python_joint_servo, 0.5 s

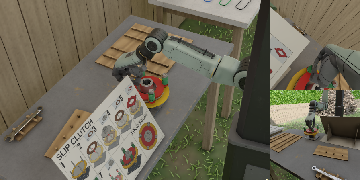R joints -84 10 93 2 -66 -2, 118 571 145, 0 0 -100, 7 100 0, 7, tips 22 37 129, 24 72 131, 8 55 76, -13 52 68. Torso joints 833. Base. Camera -866 82 1149, 66 31 -69, 37 -93 -6
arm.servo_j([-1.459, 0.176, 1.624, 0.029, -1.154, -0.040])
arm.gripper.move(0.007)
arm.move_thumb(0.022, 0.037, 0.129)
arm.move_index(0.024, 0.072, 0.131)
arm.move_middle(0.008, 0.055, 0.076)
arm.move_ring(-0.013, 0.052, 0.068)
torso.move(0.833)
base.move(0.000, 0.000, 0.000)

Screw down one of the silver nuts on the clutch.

arm.servo_j([-1.613, 0.201, 1.590, -0.415, -1.293, 0.726])
arm.gripper.move(0.000)
arm.move_thumb(0.024, 0.052, 0.122)
arm.move_index(0.027, 0.057, 0.124)
arm.move_middle(0.008, 0.054, 0.076)
